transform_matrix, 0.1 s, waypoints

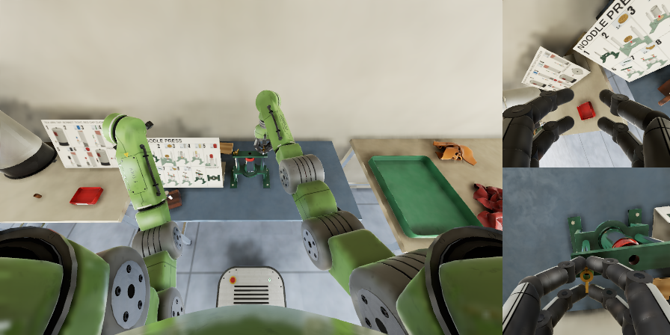R 656 -62 274, 0 1 -100, 9 100 1, 0, tips 18 -6 146, 18 7 146, -18 7 146, -18 -6 146. L 551 463 409, 45 55 -71, -38 -60 -71, 28, tips 18 22 147, 18 -22 147, -18 -22 147, -18 22 147. Base. Head 0 54. Camera 107 1 886, 58 0 -82, 0 -100 0
right matrix: -0.996 0.091 0.000 0.656 0.091 0.996 0.005 -0.062 0.000 0.005 -1.000 0.274; gripper: 0.000; thumb: 0.018 -0.006 0.146; index: 0.018 0.007 0.146; middle: -0.018 0.007 0.146; ring: -0.018 -0.006 0.146
left matrix: 0.806 -0.380 0.453 0.551 -0.588 -0.597 0.545 0.463 0.063 -0.706 -0.705 0.409; gripper: 0.028; thumb: 0.018 0.022 0.147; index: 0.018 -0.022 0.147; middle: -0.018 -0.022 0.147; ring: -0.018 0.022 0.147
base: 0.000 0.000 0.000
head: -0.001 0.950

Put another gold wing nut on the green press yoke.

right matrix: -0.995 0.095 -0.001 0.656 0.095 0.995 0.005 -0.063 0.001 0.005 -1.000 0.273; thumb: 0.018 0.014 0.134; index: 0.018 -0.023 0.127; middle: -0.018 -0.022 0.128; ring: -0.018 0.024 0.127
left matrix: 0.806 -0.380 0.453 0.552 -0.588 -0.597 0.545 0.463 0.063 -0.706 -0.705 0.409; gripper: 0.027
base: -0.001 0.000 -0.001
